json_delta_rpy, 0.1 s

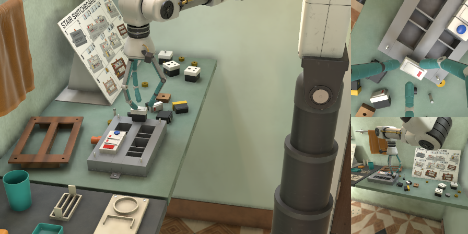R 465 -188 94, 0 0 -100, 100 5 0, 37, tips 0 -25 199, 22 12 199, -22 13 200. Base. Camera 88 1057 779, 19 -85 -49, -98 -21 -1

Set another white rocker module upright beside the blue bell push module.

{"arm": {"position": {"x": 0.3, "y": 0.4, "z": -5.6}}}
